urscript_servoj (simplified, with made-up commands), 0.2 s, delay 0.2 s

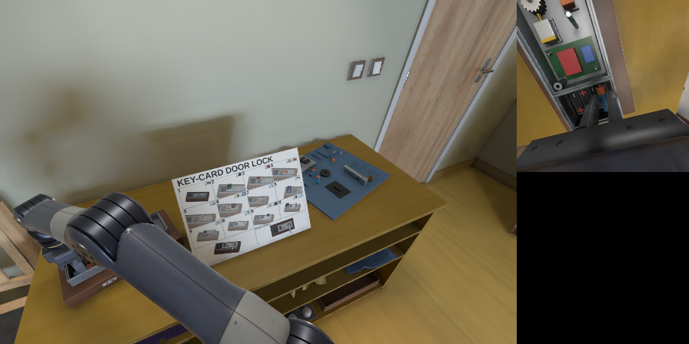R joints -30 69 37 2 78 115, 600 326 71, -7 0 -100, -99 -8 7, 17. Torso joints 478. Base. Camera 13 108 734, 64 -43 -64, -55 -83 0
servoj([-0.5304, 1.2000, 0.6397, 0.0360, 1.3669, 2.0105])
rq_move(216)
set_torso([0.478])
set_base([0.000, 0.000, 0.0000])

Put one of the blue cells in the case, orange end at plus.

servoj([-0.5306, 1.1607, 0.6392, 0.0344, 1.4084, 2.0037])
set_base([0.000, 0.000, 0.0001])
